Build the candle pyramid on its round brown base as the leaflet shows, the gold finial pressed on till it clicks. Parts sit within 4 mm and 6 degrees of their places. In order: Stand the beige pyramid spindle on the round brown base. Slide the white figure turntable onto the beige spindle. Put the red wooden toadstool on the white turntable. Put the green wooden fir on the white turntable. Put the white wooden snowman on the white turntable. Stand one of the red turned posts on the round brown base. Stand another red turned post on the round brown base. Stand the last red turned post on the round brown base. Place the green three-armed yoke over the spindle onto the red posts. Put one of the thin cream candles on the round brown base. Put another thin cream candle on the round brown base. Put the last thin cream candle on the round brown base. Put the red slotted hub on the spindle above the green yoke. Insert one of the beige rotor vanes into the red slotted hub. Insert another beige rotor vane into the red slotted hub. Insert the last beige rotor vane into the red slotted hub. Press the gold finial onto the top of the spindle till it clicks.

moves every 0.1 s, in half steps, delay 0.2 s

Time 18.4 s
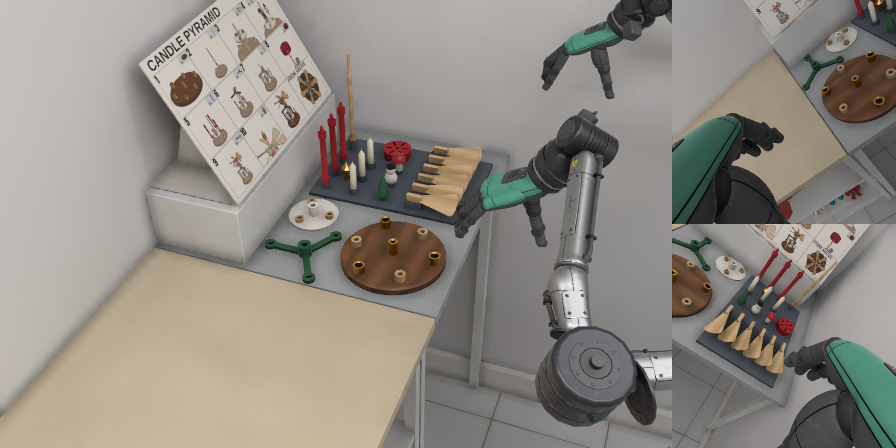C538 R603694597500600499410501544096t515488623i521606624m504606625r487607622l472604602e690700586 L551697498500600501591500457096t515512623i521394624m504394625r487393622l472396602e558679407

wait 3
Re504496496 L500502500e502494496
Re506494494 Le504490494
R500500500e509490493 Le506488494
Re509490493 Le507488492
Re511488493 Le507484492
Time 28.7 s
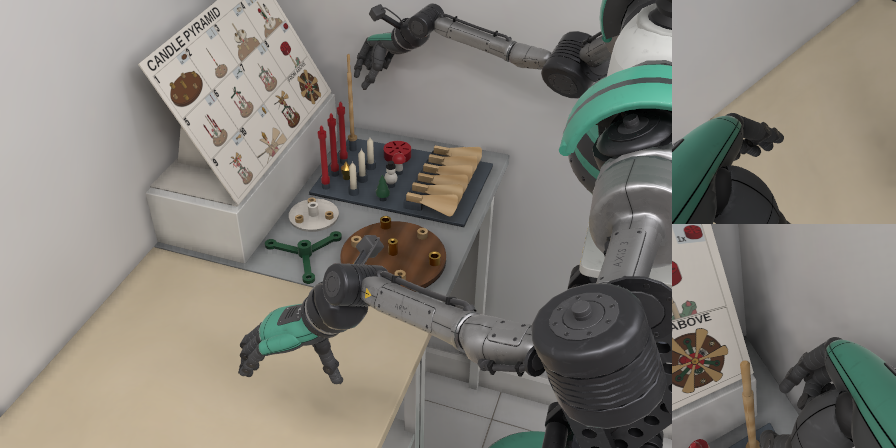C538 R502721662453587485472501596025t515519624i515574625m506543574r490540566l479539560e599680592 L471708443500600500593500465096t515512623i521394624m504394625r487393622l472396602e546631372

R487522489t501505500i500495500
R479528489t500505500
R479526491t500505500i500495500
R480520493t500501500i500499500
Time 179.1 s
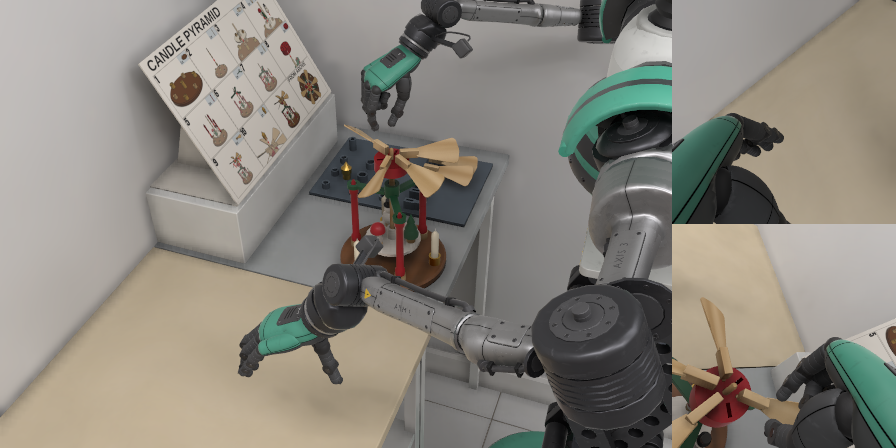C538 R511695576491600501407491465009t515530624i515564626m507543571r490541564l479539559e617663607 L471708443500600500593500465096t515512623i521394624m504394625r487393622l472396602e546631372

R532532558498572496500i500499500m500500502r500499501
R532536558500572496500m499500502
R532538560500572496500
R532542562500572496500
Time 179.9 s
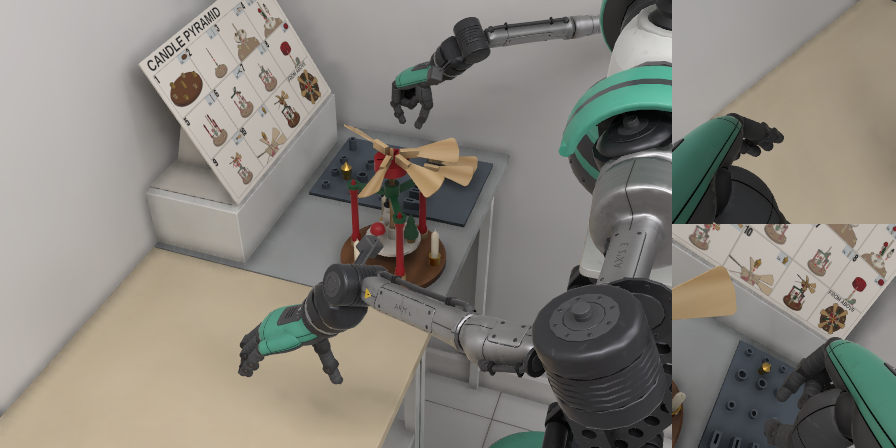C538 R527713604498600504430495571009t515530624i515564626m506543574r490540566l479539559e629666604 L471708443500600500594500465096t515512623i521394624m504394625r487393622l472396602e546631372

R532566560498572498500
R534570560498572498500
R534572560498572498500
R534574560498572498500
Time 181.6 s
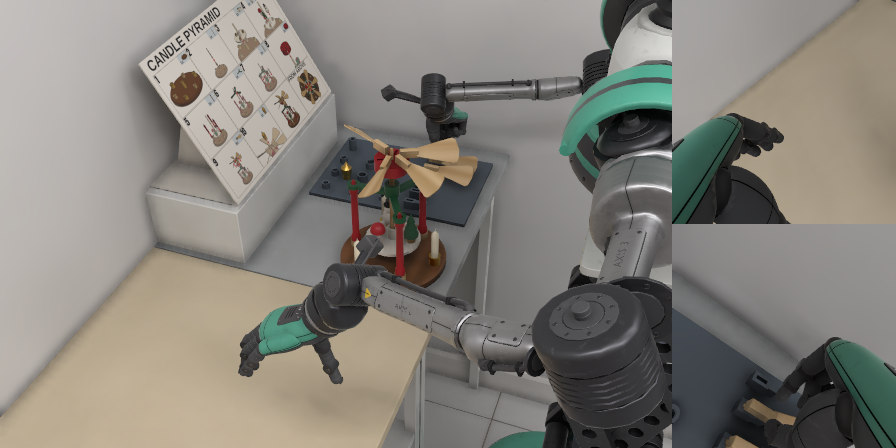C538 R544750633501600500541500591009t515530624i515564626m506543574r490540566l479539559e614686588 L471708443500600500593500465096t515512623i521394624m504394625r487393622l472396602e546630372

R500522498500500502500t500502500i500497500
R500514500t501503499i500497499
R500508500t501507498i501492498m500500498r500500498l500500498
R500506500t500504500i500496500m500501500r500500501l501500500
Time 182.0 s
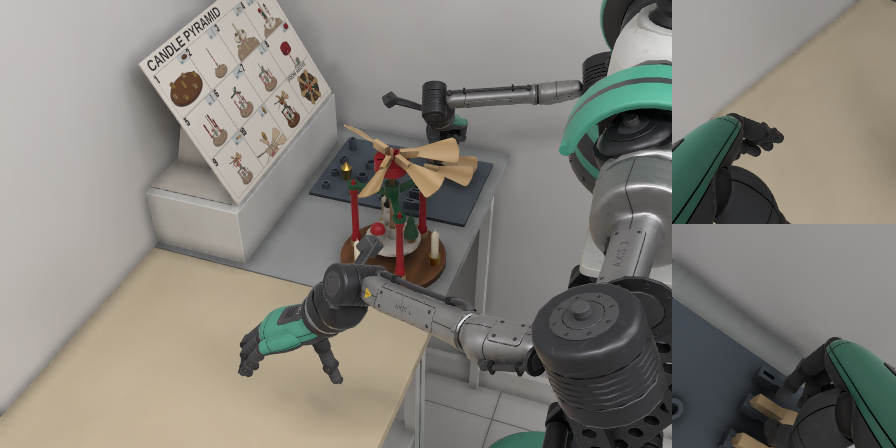C538 R544754633500600500540500592008t515530624i515562626m506543574r490540566l479539559e614687587 L471708443500600500593500465096t515512623i521394624m504394625r487393622l472396602e546630372

Rt500501501i500498501r500500501
R500502500t500500501i500504501m500500501l500500501
Rt500503501i500503500
Rt500504500
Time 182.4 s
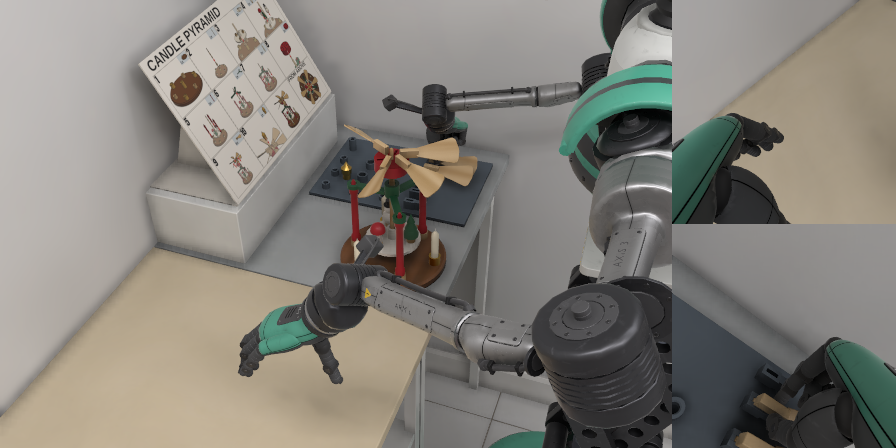C538 R544755633500600500540500592002t515534624i516559626m506544574r490540566l479539559e614687586 L471708443500600500593500465096t515512623i521394624m504394625r487393622l472396602e546630372

Rt500505500
Rt500505500
Rt500505500
Rt500504498i500495498r500500499
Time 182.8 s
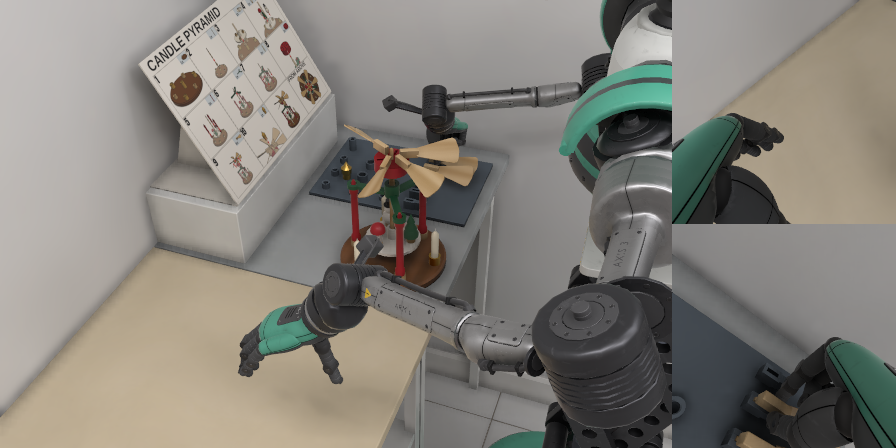C538 R544756633500600500540500592000t515538625i516562626m506543574r490540566l478539560e614687586 L471708443500600500594500465096t515512623i521394624m504394625r487393622l472396602e546630372

Rt501509496i501489497m500500497r500500497l501501498
Rt501513494i502485495
Ri502487496m500500497r500500497l501500497
Rm500500497r500500497l500500498
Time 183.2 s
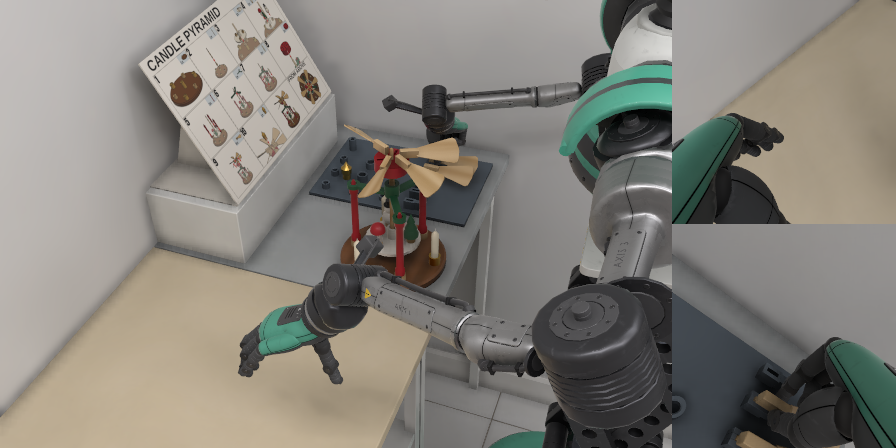C538 R544756633500600500540500592000t515539624i516560625m506544573r490540565l479540558e614687586 L471708443500600500593500465096t515512623i521394624m504394625r487393622l472396602e546630372

Rm500500497r500500497l500500498
Rm500500497r500500497l500500498
hold
Rm500500497r500500497l500501498
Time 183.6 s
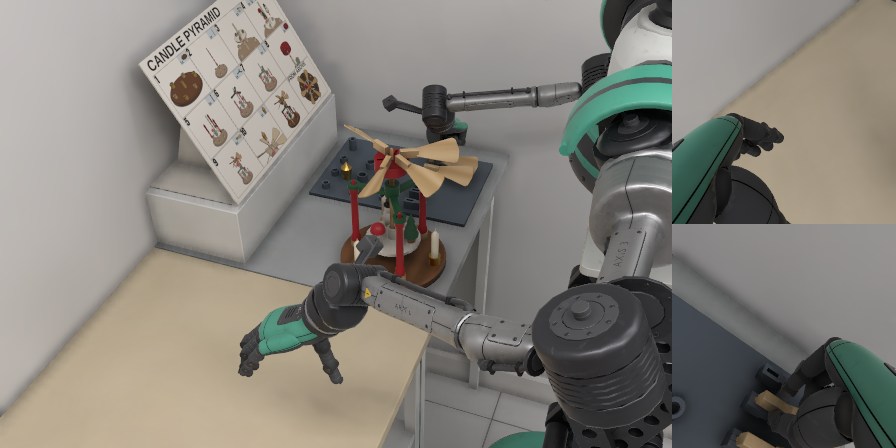C538 R544756633500600500540500592000t515539624i516559625m506544568r490540560l479540555e614687586 L471708443500600500593500465096t515512623i521394624m504394625r487393622l472396602e546630372

R500498500
R500492500m500500497r500501498l500501498
R500484500
R502480500m500500497r500501499l500501498
R502480500
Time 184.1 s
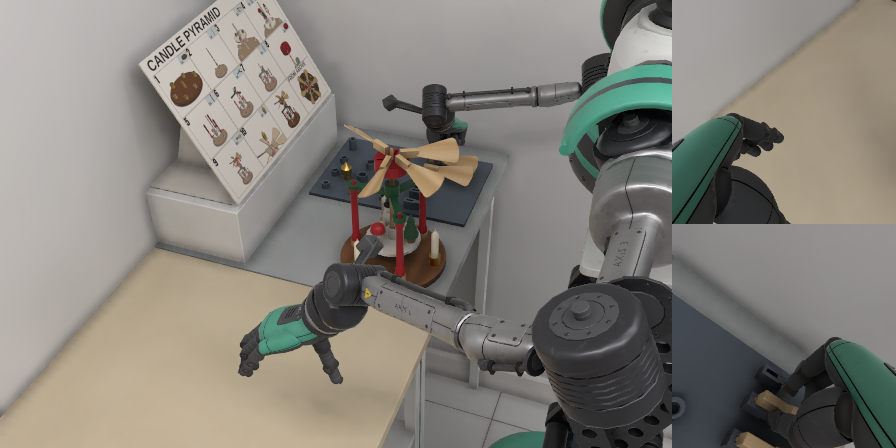C538 R544754633500600500540500592000t515540624i516559625m506544565r490540558l478541553e614687587 L471708443500600500593500465096t515512623i521394624m504394625r487393622l472396602e546630372

R502482506m500501498r499501499
R503482512
R503476510
R502470502500496500500r500501499
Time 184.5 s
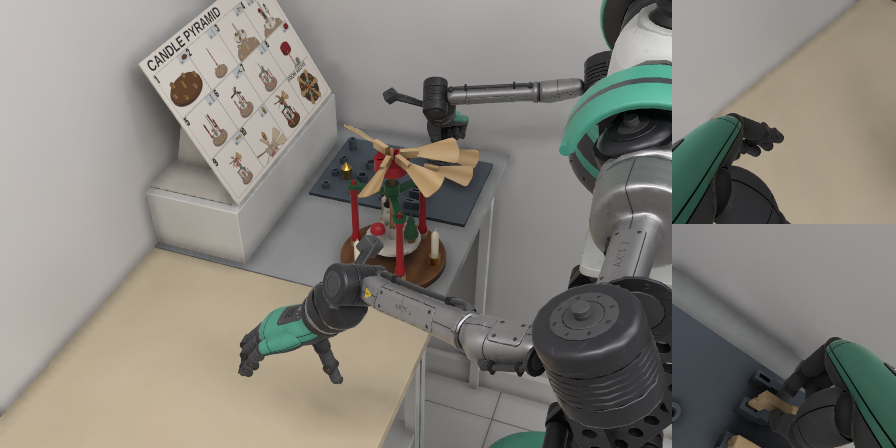C538 R544750634500600500540500592000t515540624i516559625m507545563r490541557l478542551e615686588 L471708443500600500593500465096t515512623i521394624m504394625r487393622l472396602e546630372

R495462490500484500500
R489454477500468500500e529482522
R482450465500452498500e538474527
R477450454500438498500e540470527
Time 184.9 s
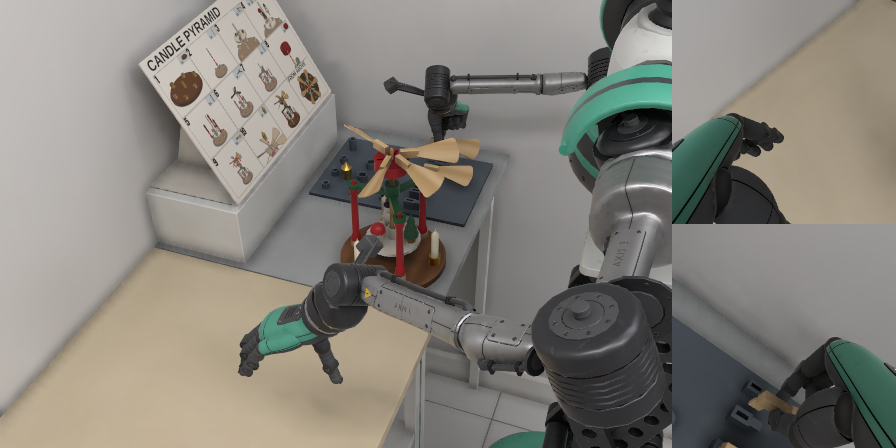C538 R543743633500600500532500595000t515540624i516559625m507545563r490542556l478542551e620684591 L471708443500600500593500465096t515512623i521394624m504394625r487393622l472396602e546631372

R473448452500432498500e538464529
R473448450498430498500
R473448450498428498500
R473448450498428498500
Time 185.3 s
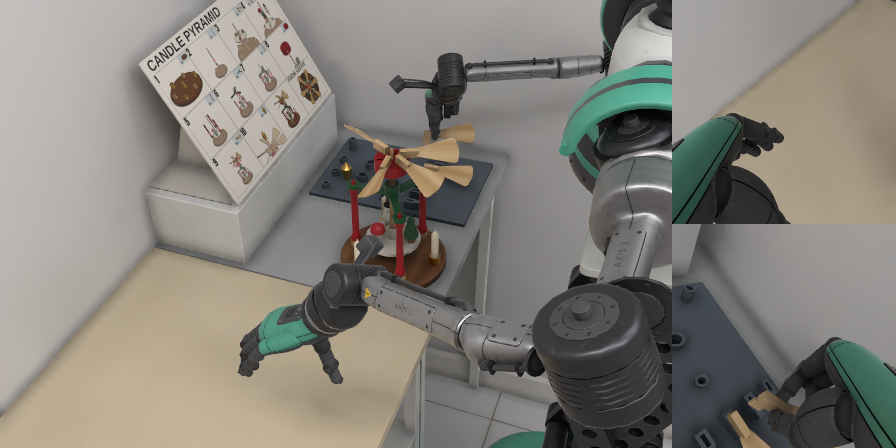C538 R538732624501600500486500599000t515540624i516559625m507545563r490542556l478542551e628676597 L471708443500600500594500465096t515512623i521394624m504394625r487393622l472396602e546630372

R473448450498430498500
R473448450498430500500
R471450450498428500500
R471452452498428500500
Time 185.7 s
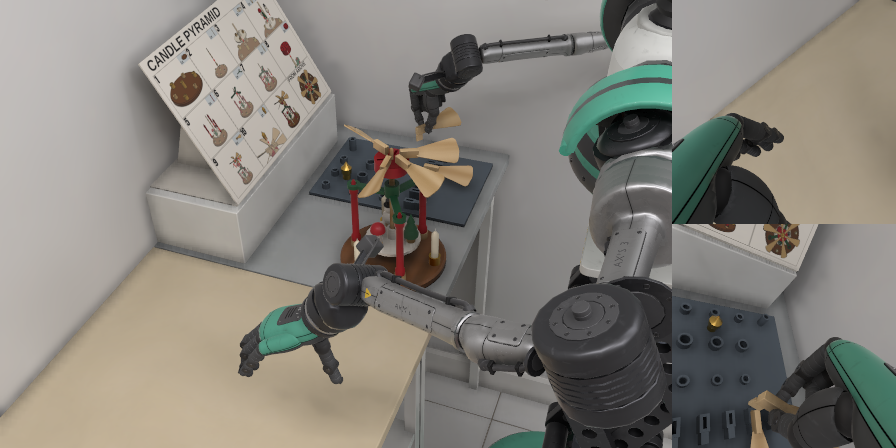C538 R531719612503600501433501574000t515540624i516559625m507545563r490542556l478542551e632667603 L471708443500600500594500465096t515512623i521394624m504394625r487393622l472396602e546631372

R473454452498430500500
R473456452500430502500
R471458452500430502500
R471460452498430500500
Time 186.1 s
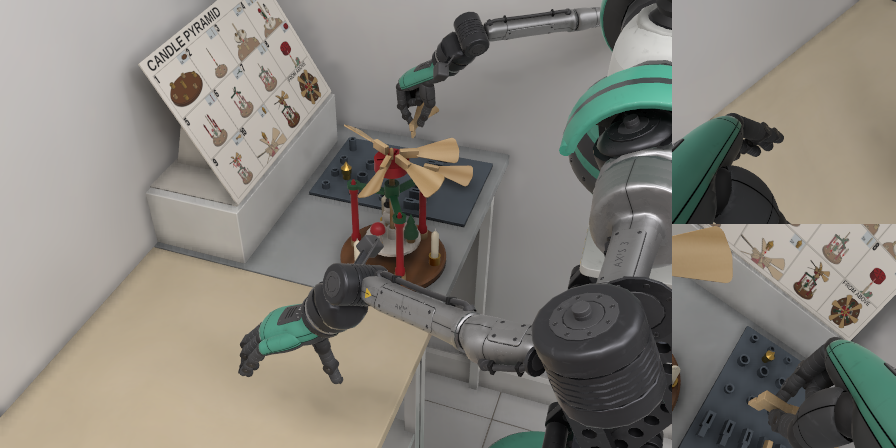C538 R525709601503600503404502529000t515540624i516559625m507545563r490542556l478542551e631658608 L471708443500600500593500465096t515512623i521394624m504394625r487393622l472396602e546631372

R471462454498428500500
R471464452500428500500
R471466452500430500500
R471468450498430500500
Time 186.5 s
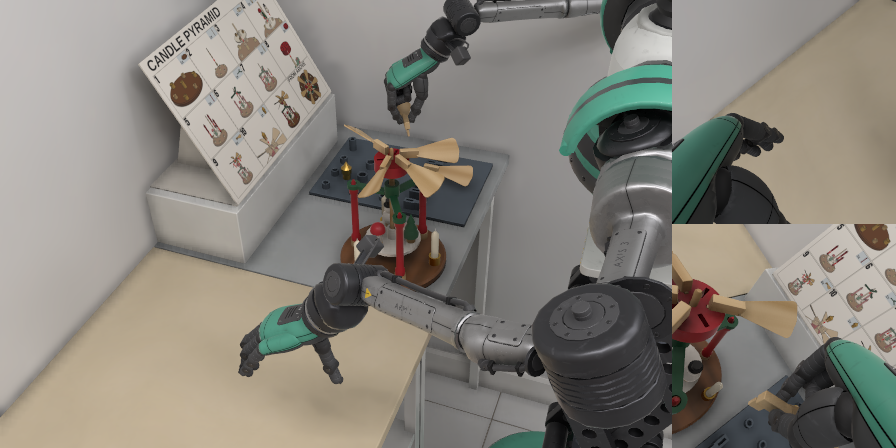C538 R520702592502600504402503482000t515540624i516559625m507545563r490542556l478542551e624659609 L471708443500600500593500465096t515512623i521394624m504394625r487393622l472396602e546631372

R471470450498430500500
R471472450500430500500
R471472450500430500500
R473472450500430500500
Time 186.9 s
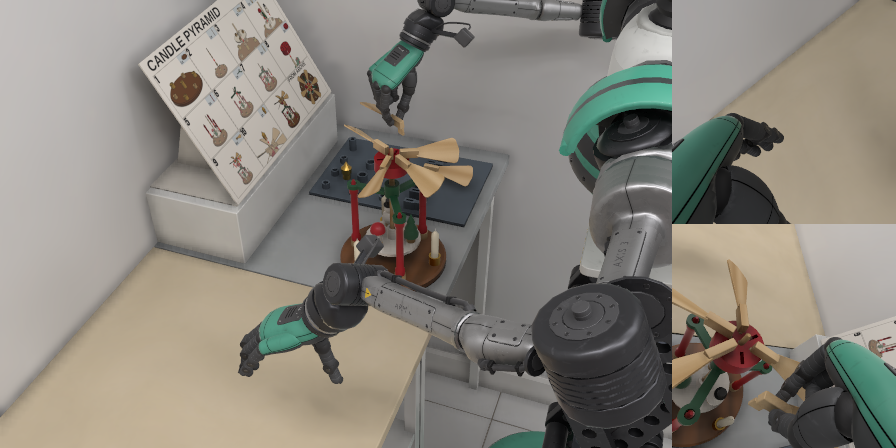C538 R514695580501600504425503434000t515540624i516559625m507545563r490542556l478542551e608664606 L471708443500600500593500465096t515512623i521394624m504394625r487393622l472396602e546631372

R473474450500430502500
R473476450502430502500
R475480454502434500500
R479490458500442500500
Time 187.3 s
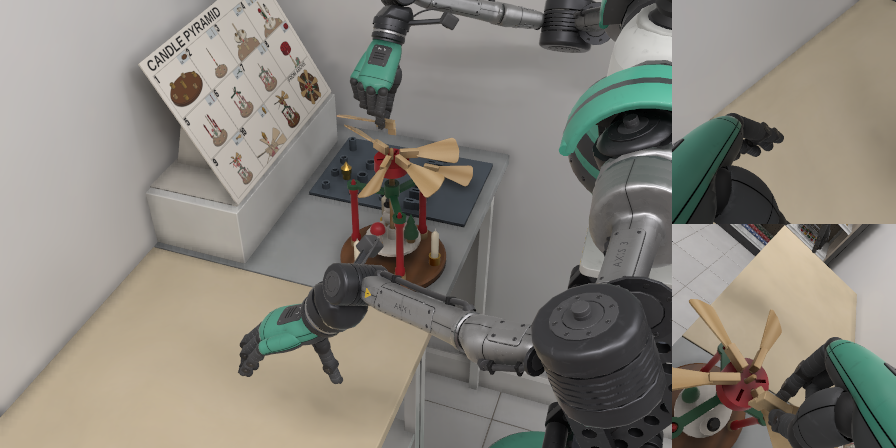C538 R508690569498600504469503405000t515540624i516559625m507545563r490542556l478542551e589664601 L471708443500600500594500465096t515512623i521394624m504394625r487393622l472396602e546631372

R484512469500458500500t502512496i502487495r500501500
R489532481502474500500
R495536492500486500500
R500530498
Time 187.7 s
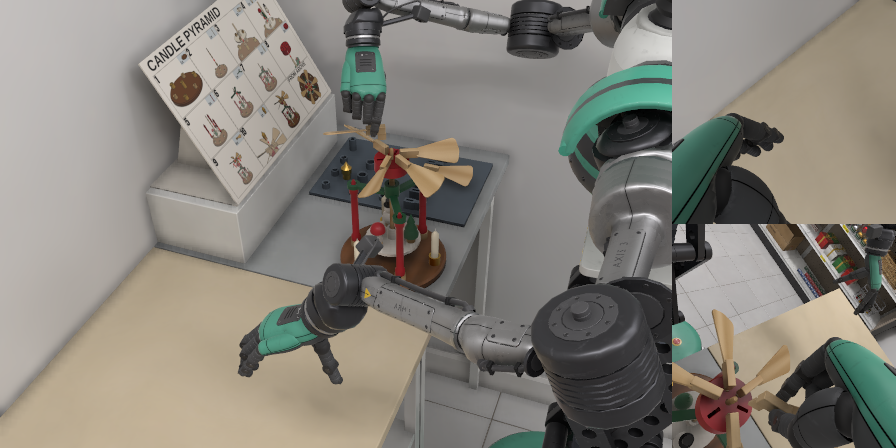C538 R503691560497600503509504400000t515539624i516559625m507545563r490543556l478542551e578663595 L471708442500600500593500465096t515512623i521394624m504394625r487393622l472396602e546631373

R502518502
hold
R500500500
hold
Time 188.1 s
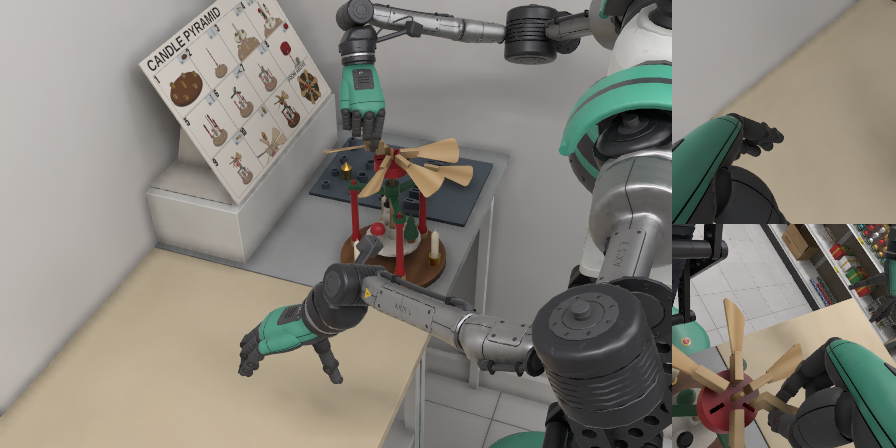C538 R503696560497600503511503401000t515539624i516559625m507545563r490543556l478542551e578665594 L471708443500600500593500465096t515512623i521394624m504394625r487393622l472396602e546631372

hold
R502504502498504504500
R504508502494506506500
R504510504492506505500
R502510502
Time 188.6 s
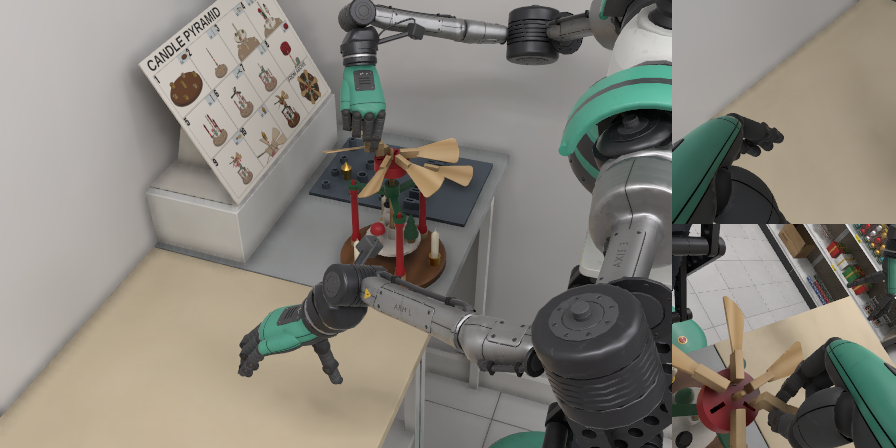C538 R503697560494600500508500400000t515539624i516559625m507545563r490543556l478542551e580666595 L471708443500600500593500465096t515512623i521394624m504394625r487393622l472396602e546630372

R500510500498500502500
R500512500
R500512500
R500510500
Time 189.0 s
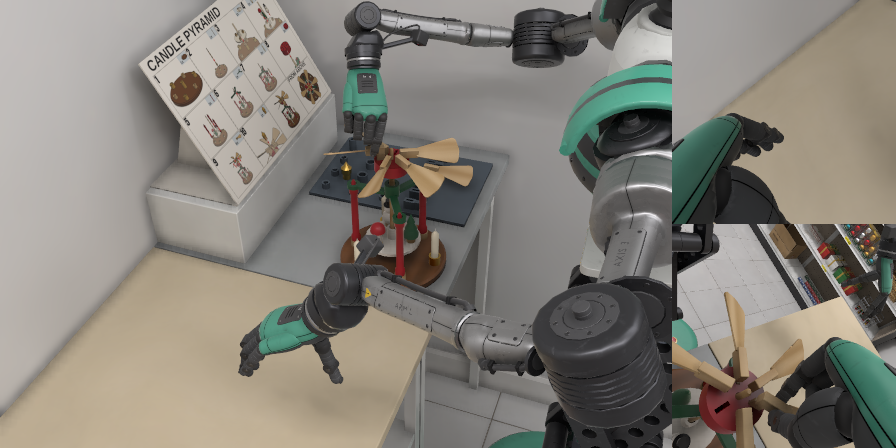C538 R503700561493600498507499400000t515539624i516559625m507545563r490543556l478542551e582667595 L471708443500600500594500465096t515512623i521394624m504394625r487393622l472396602e546630372

R500510500
R500510502
hold
R500502500
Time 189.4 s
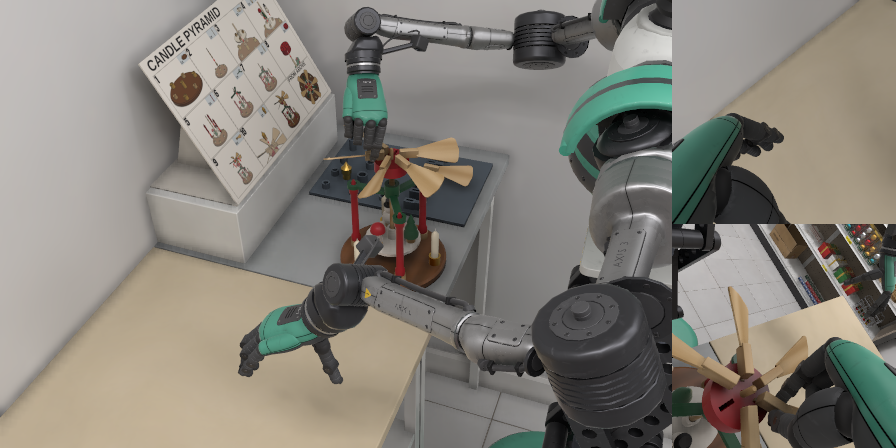C538 R503702561493600498507499400000t515539624i516559625m507545563r490543556l478542551e582668594 L471708443500600500594500465096t515512623i521394624m504394625r487393622l472396602e546630372

hold
hold
R500498500t502510497i502490497
Rt501504499i501496499
R500498500t500499500i500501500
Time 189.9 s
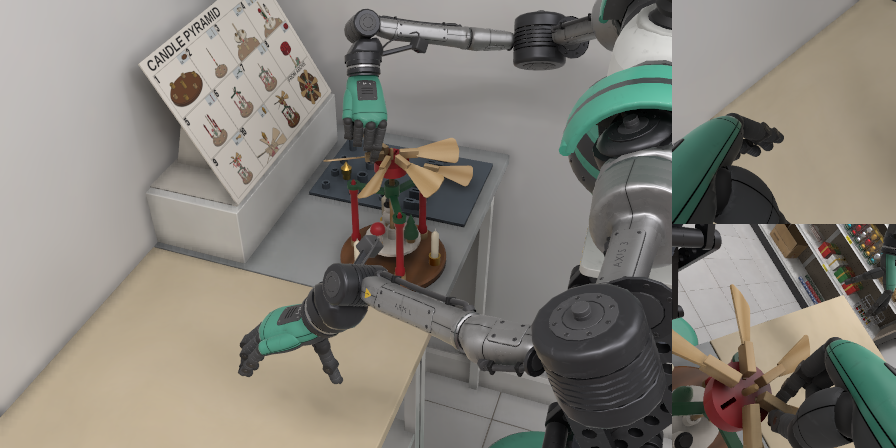C538 R503702561493600498507499400000t515539624i516559625m507545563r490543556l478542551e582668594 L471708443500600500593500465096t515512623i521394624m504394625r487393622l472396602e546631372

R500498500
Rt500498500i500502500
R500498500t500498500i500502500
hold
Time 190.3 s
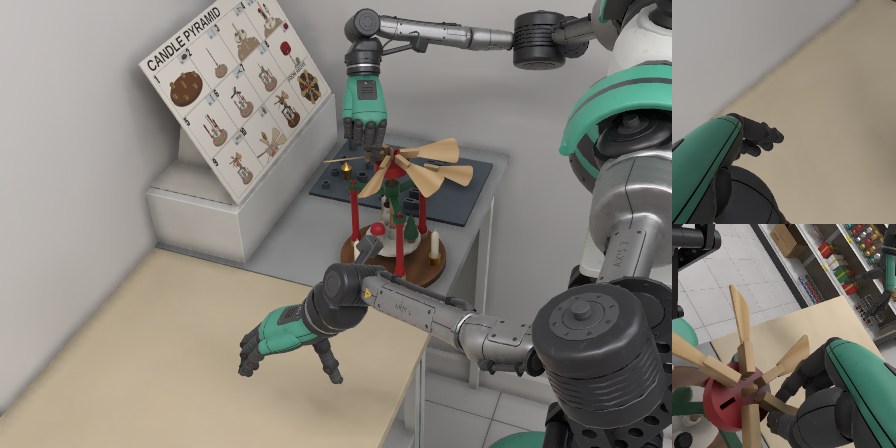C538 R503702561493600498507499400001t515537624i516561625m507545563r490543556l478542551e582668594 L471708443500600500593500465096t515512623i521394624m504394625r487393622l472396602e546631372

R502496500t500496500i499501500m500500502r500499502l500499501
R502484500t500496500m500499505r500497503l501498503
R500470500t500495500i499501500m500497506r500498506l501498506
R502460504500506500500m500499507r500499505l500500504
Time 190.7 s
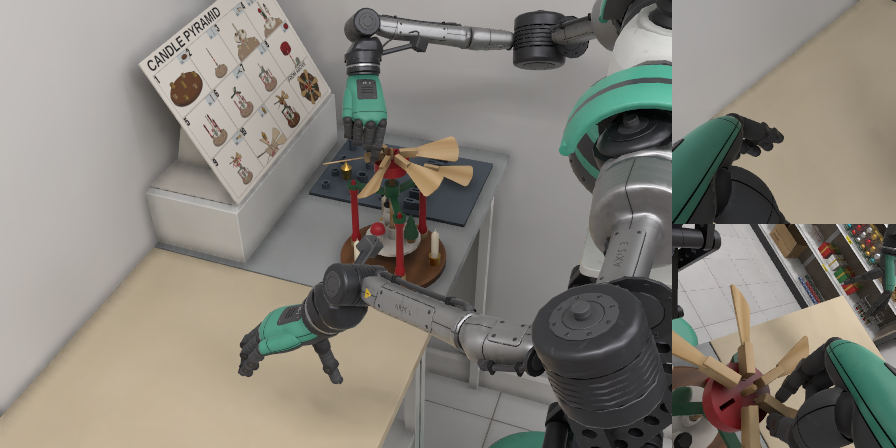C538 R503701561493600498507499400005t515534624i516562625m507545563r490542557l478541552e582667595 L471708443500600500593500465096t515512623i521394624m504394625r487393622l472396602e546631372

R503456508498514498500m500500504l500500503
R511472519496530498500m500500503r500500502l500500502
R516490529496546496500m500500502r500500502
R522502538496558494500m500500502r500500502l500500502
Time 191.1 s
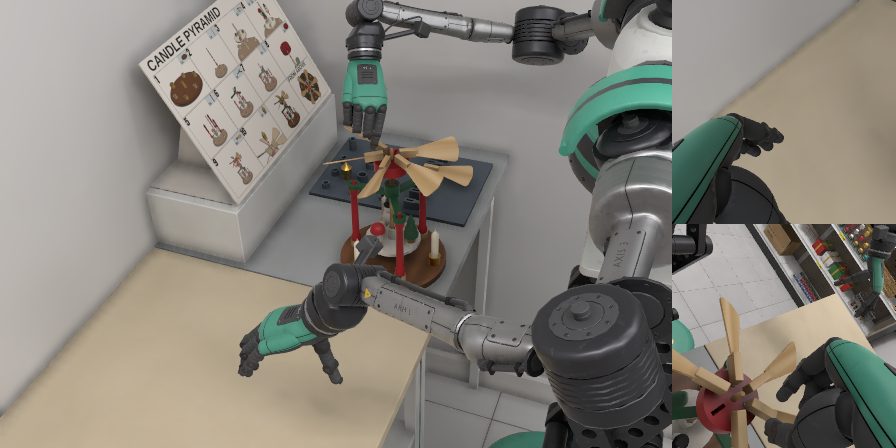C538 R504692562493600498499498400008t515530624i515564625m507543570r490541563l478540557e584666597 L471708443500600500594500465096t515512623i521394624m504394625r487393622l472396602e546630372

R523504542494568496500m500500502r500500502e580500533
R525504544494572496500m499501502
R525504546494570496500l501499501
R525506544492570495500r500500501
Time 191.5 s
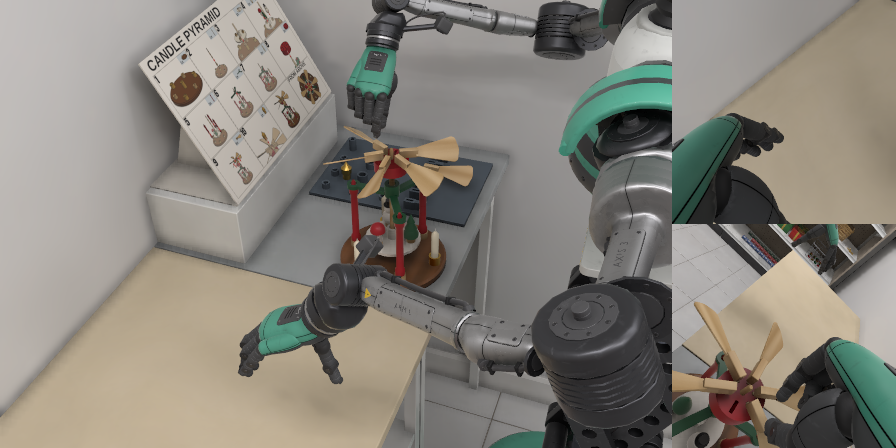C538 R508693571496600498454496411008t515530624i515564625m507543573r490541565l478540559e601666604 L471708443500600500593500465096t515512623i521394624m504394625r487393622l472396602e546631372

R525508544492572495500
R525510544494572496500
R525512544494570496500
R525516544492570495500
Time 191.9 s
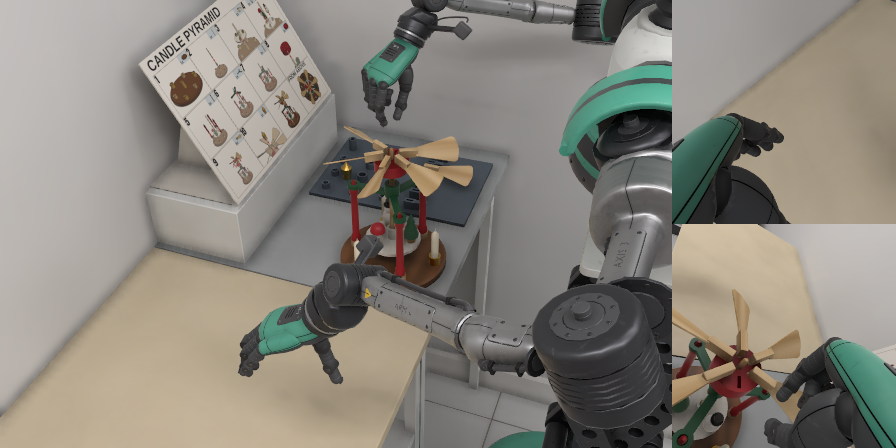C538 R514694581497600495415495448009t515530624i515564625m506543574r490540566l479539560e618662608 L471708443500600500593500465096t515512623i521394624m504394625r487393622l472396602e546631372

R525520544492572497500
R523524542494572498500
R525528542494572500500
R525534544494574500500
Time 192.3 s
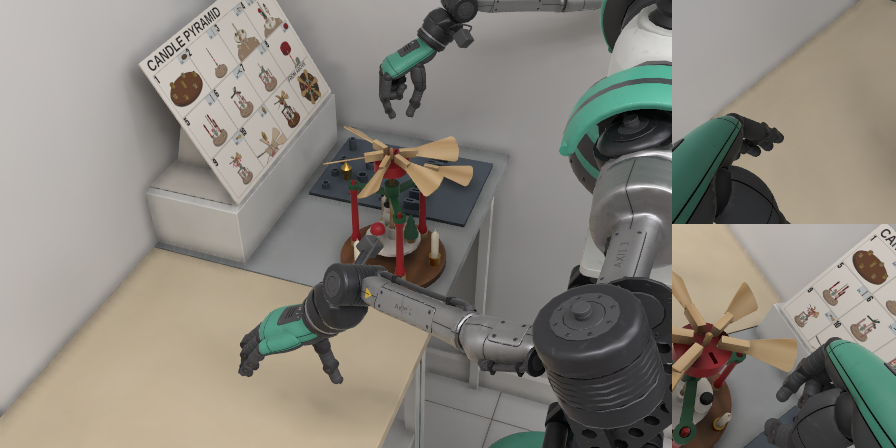C538 R519698591496600492400496499009t515530624i515564625m506543574r490540566l479539560e630654610 L471708443500600500593500465096t515512623i521394624m504394625r487393622l472396602e546631372

R525538544494572502500e521522485
R525544542496572504500e518542477
R527550542496574504500
R527554544496574504500
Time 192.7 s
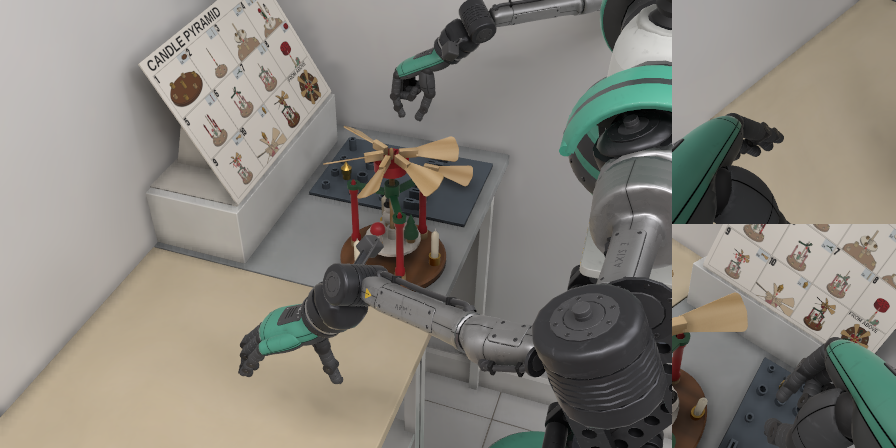C538 R526707601489599491418496557009t515530624i515564625m506543574r490540566l479539560e636657607 L471708443500600500593500465096t515512623i521394624m504394625r487393622l472396602e546631372

R527560544496574504500
R527564542498574506500
R525564542498574506500
R525564542496572506500e477562456
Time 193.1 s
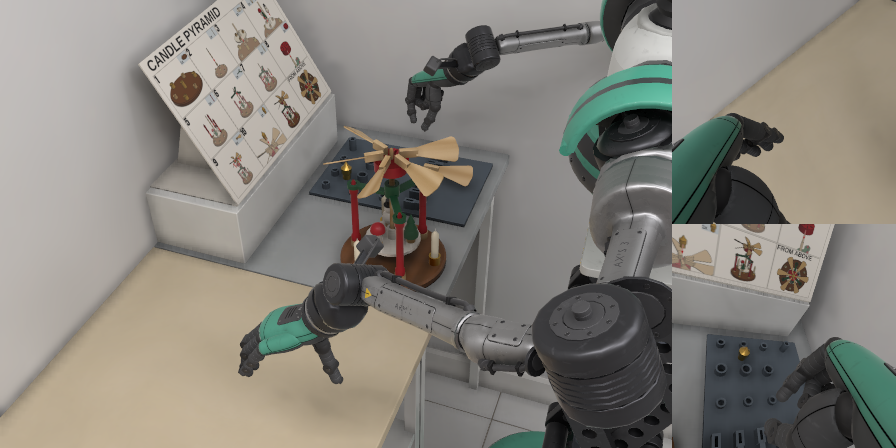C538 R531718610482598495454496589009t515530624i515564625m506543574r490540566l479539560e636671599 L471708443500600500593500465096t515512623i521394624m504394625r487393622l472396602e546631372

R525564540496572506500e471556458
R526564538496572506500e465554456
R522564536496568504500e461546455
R516568527498552504500
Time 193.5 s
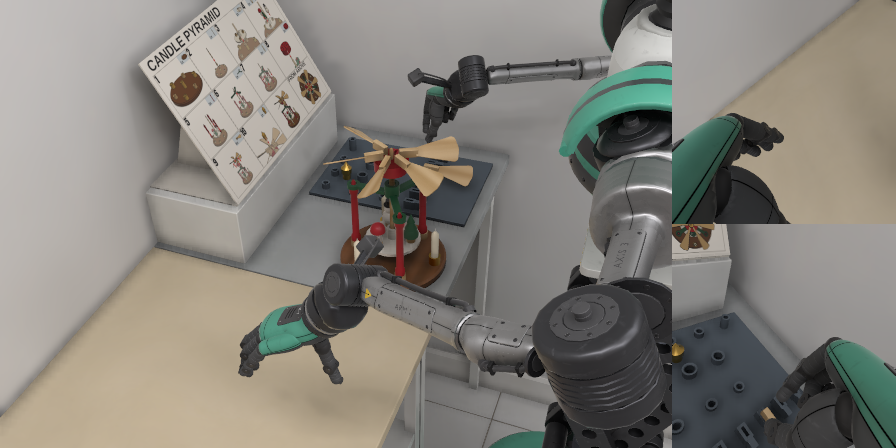C538 R536731619476597504506497600009t515530624i515564625m506543574r490540566l479539560e631683590 L471708443500600500594500465096t515512623i521394624m504394625r487393622l472396602e546631372

R511570517500534502500
R506558506498518500500
R502538500
R500520500500502500500
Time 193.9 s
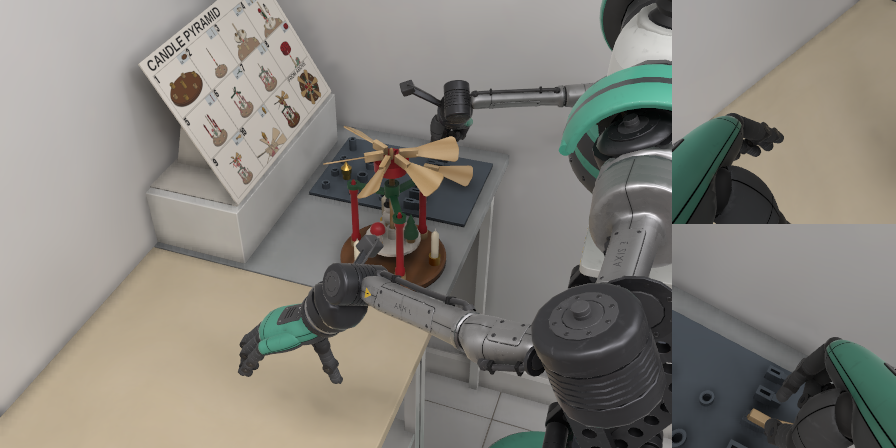C538 R540746624476596511539499592009t515530624i515564625m506543574r490540566l479539560e625689583 L471708443500600500593500465096t515512623i521394624m504394625r487393622l472396602e546630373

hold
hold
hold
hold
